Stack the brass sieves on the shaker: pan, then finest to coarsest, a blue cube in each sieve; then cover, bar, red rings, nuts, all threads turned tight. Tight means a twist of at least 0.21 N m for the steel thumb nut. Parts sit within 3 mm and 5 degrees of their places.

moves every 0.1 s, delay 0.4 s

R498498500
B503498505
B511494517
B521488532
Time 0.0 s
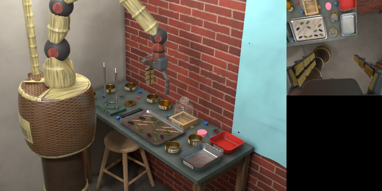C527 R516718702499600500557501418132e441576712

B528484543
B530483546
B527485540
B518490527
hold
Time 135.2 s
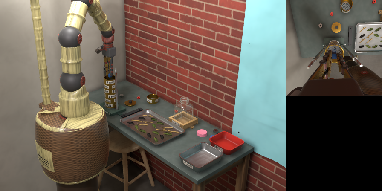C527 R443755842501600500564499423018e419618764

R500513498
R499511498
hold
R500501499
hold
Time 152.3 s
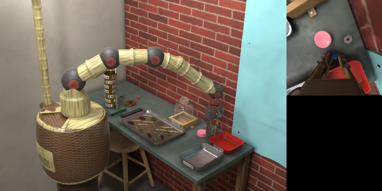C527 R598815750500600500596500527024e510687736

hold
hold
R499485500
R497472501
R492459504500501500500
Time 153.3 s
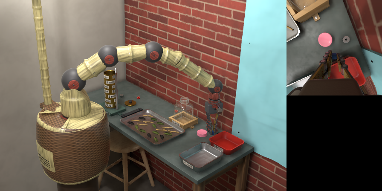C527 R596804751501600500597499526018e507680736

R440468534500512501500
R441469534501513502500
R440469535501513501500
R440468534501513502500
R440468535500512501500
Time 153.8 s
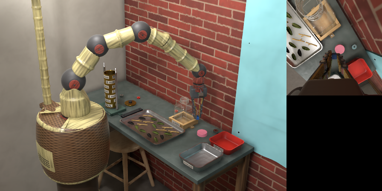C527 R573786764501600500600499509018e492655742

R440469535500512502500
R441469535500512501500
R441469535501513501500
R441469536501513501500
R441469536501513502500
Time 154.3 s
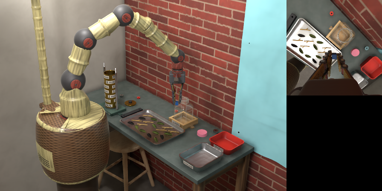C527 R544771781501600500599499488018e471636748

R442469537500512502500
R443470538500512502500
R443471539501512501500
R444471540501513501500
R443471540501513502500
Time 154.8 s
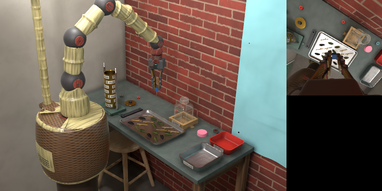C527 R515756799501600500594499466018e448623750

R443471540501513502500
R442473538501512502500
R442473537501512501500
R440475535501512501500
R438477533501513501500
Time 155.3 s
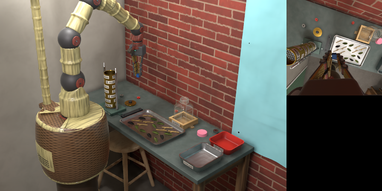C527 R483741820501600500583499445018e428615751

R439485529500512502500
R444497525500511502500
R461519517500508502500
R479536509501504501500
R493540502
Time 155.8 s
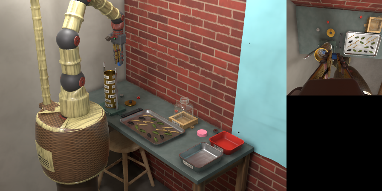C527 R453730837502600500570499428018e417612751

R499530499
R500515498
hold
R499499499
hold
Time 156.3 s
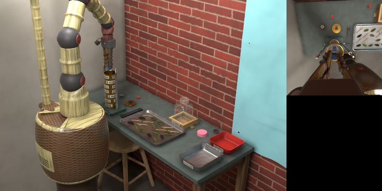C527 R443745842500600500564500424018e417616759

hold
hold
hold
R501498497
R502498496
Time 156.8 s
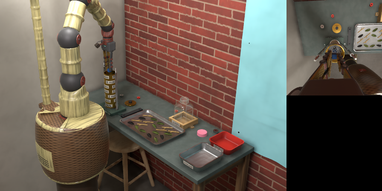C527 R442746842500600500564500424018e417616760

hold
hold
hold
R499505499
R500511499
